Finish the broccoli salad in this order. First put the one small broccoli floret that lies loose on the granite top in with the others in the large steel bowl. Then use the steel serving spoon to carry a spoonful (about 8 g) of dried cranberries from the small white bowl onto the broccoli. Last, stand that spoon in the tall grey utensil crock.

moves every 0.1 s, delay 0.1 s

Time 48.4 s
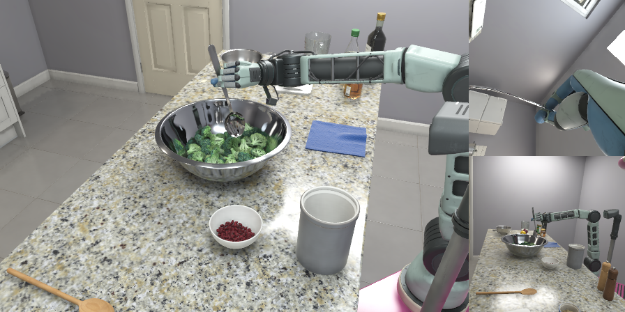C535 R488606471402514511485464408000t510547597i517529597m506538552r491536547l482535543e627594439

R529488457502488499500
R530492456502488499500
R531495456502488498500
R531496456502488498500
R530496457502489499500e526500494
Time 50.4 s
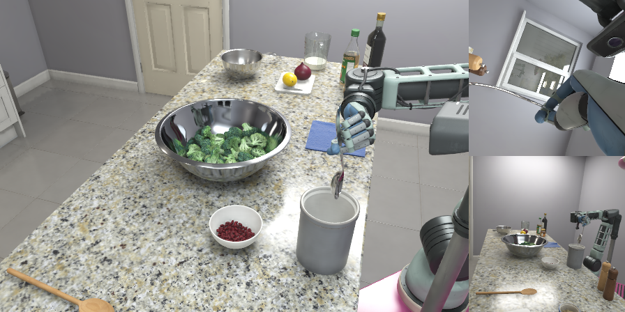C535 R542604390418523447547472416000t510547597i517529597m506538552r491536547l482535543e671596426

hold
hold
hold
hold
hold
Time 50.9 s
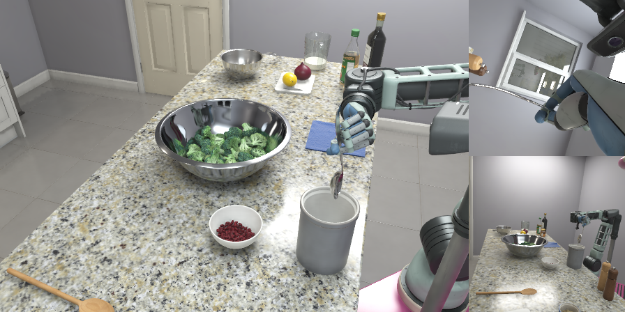C535 R542604390418523447547472416000t510547597i517529597m506538552r491536547l482535543e671596426

R501510500
R501522501500500501500
R502532502
R503540502501500501500
R504542502502500502500
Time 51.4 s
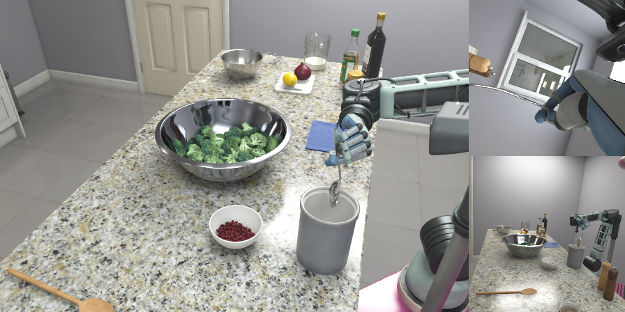C535 R543612391418522447547472416000t510547597i517529597m506538552r491536547l482535543e670596426

R504541503
R503539503501500501500
R503537503501500501500
R502530502
R502525501
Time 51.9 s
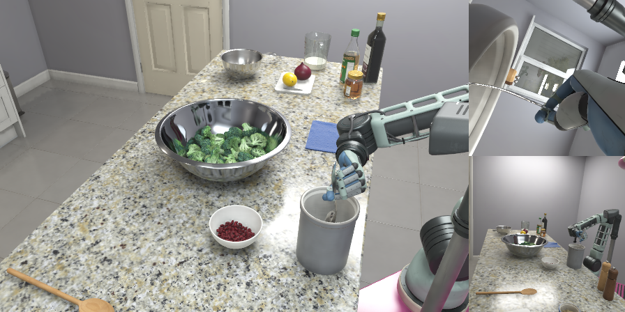C535 R544634392418521447548475416000t510547597i517529597m506538552r491536547l482535543e667595427

R501521500
R501519500501500501500t508512493i502492494
R501511500t503504498i501497498
R500503499500500500500t500499500i500501500m500500501
R500500499t500498500i500502500
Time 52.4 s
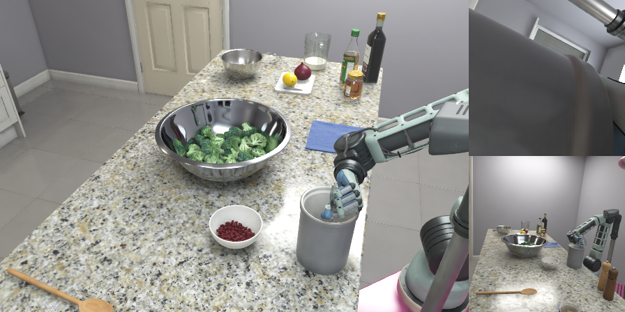C535 R545645393417520447548476416000t509546598i517529597m506538552r491536547l482535543e663594427

Rt501498500i500503500
Rt501497500i499504501
Rt501478505i498522507m500498503r500498502l500499503
Rt499469506i498530509m500499505r500498505
Rt504473506i497529508m500499506r500500504l500498505
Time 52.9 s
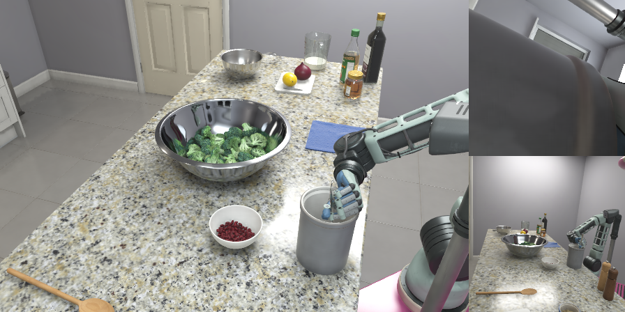C535 R545645393417520447548476416000t507540598i516535598m506538553r491535548l482535543e663594427

Rt505486503i498517503m500500505r500500503l500500503
Rt504495501m500500505l500500502
Rt502498500i499503500r500500502l501500501
Ri500502500
Rt501499500r500500502l500500501
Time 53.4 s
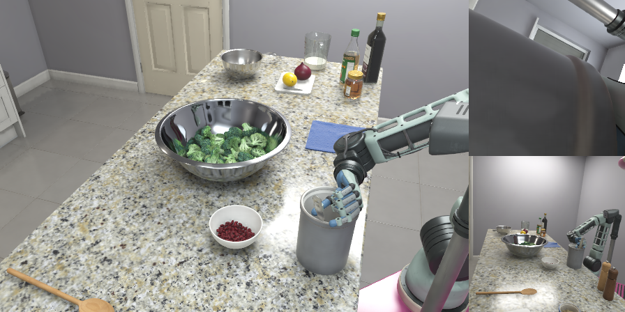C535 R545645393417520447548476416025t512514605i513565606m506537562r492534553l482534548e663594427

Rl500500501
Rt500499500
Rr500499501
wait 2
R506492505t500495500i500505500
R512483510t500496500i500504500
R516478513t500492500i500508500
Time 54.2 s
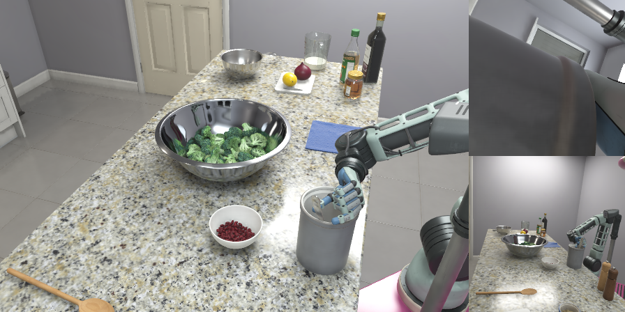C535 R546643395417520448548476416030t512510605i513569606m506537562r492533555l482533549e664595427

R516476513t500496500i500504500
R518470515t500491500i500508500
R521465518t500495500i500504500
R522462520t500491500i500508500
R521463518t500495500
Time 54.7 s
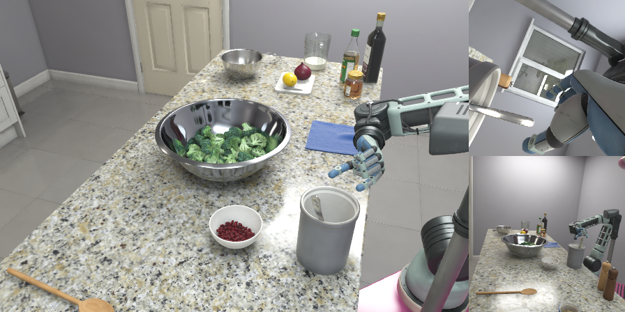C535 R557627404417520448548476415044t512500605i513578606m506537562r492533555l482533549e678598424

R517469514t500494499i500506499
R512477510
R506487505t500498500
hold
hold
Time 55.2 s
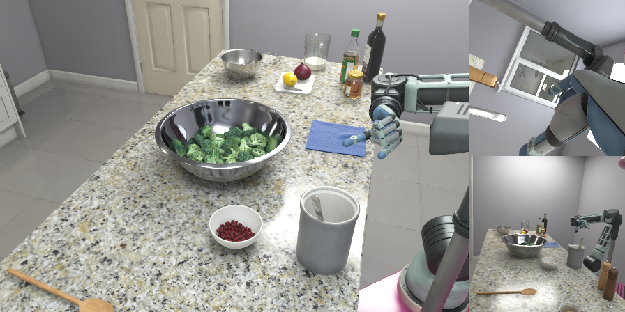C535 R564615410417520448548476415055t512493604i513585605m506537562r492533555l482533549e686601422

R500500499
hold
hold
hold
hold
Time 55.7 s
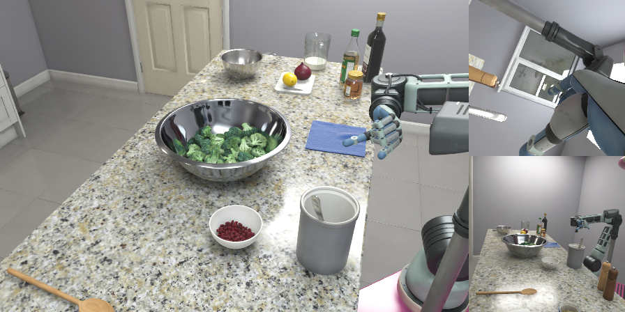C535 R564615410417520448548476415055t512493604i513585605m506537562r492533555l482533549e686601422

hold
hold
hold
hold
hold
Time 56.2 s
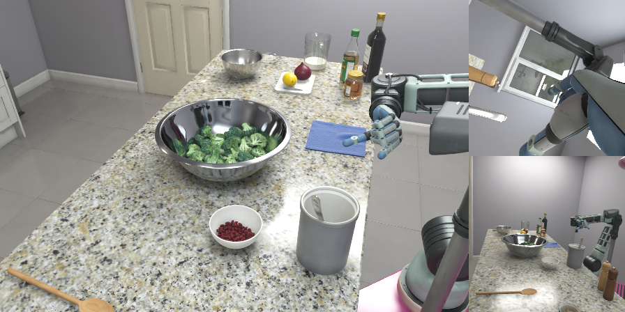C535 R564615410417520448548476415055t512493604i513585605m506537562r492533555l482533549e686601422

done
